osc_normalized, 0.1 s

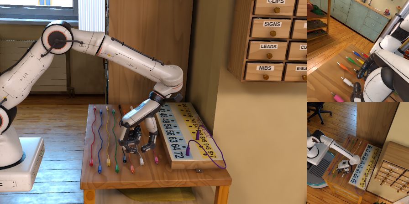R 559 -90 806, 5 -20 -98, -98 -20 -1, 3, tips 24 49 155, 25 85 157, 9 62 105, -14 57 94, -30 55 84. Base. Camera 454 -1249 1438, 12 93 -35, 99 -11 5

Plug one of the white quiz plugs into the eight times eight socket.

[0.003, -0.015, -0.002, 0.001, 0.000, 0.041, 0.95, 0.000, 0.000, 0.000, 0.000, 0.000, 0.000, 0.000, 0.000, 0.000, 0.000, 0.000, 0.000, 0.000, 0.000, 0.000, 0.000, 0.000, 0.000]
